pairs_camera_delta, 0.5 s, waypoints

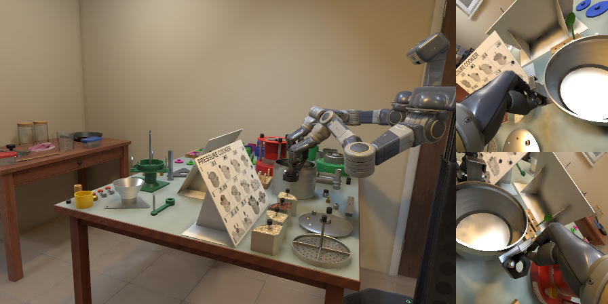R 335 14 1582, -4 98 22, -98 0 -19, 0, tips 15 40 125, 17 50 125, 6 43 72, -10 40 63, -21 40 57. L 296 67 1331, -5 97 22, 99 8 -14, 0, tips 15 -39 124, 17 -55 125, 7 -43 74, -10 -40 66, -22 -39 59. Base. Camera 493, 4 -98 -21

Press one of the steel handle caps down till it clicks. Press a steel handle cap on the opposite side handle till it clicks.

R: position x=+0 y=+13 z=+3 thumb thumb_x=+1 thumb_y=+10 thumb_z=-3 index index_x=+2 index_y=-8 index_z=-3 middle middle_x=+0 middle_y=+0 middle_z=-1 ring ring_x=+0 ring_y=+1 ring_z=+0 little little_x=+0 little_y=+0 little_z=+0 | L: position x=+0 y=+14 z=+3 thumb thumb_x=+1 thumb_y=-14 thumb_z=-5 index index_x=+2 index_y=+15 index_z=-5 middle middle_x=+0 middle_y=+0 middle_z=-3 ring ring_x=+0 ring_y=+0 ring_z=-3 little little_x=+1 little_y=+0 little_z=-3
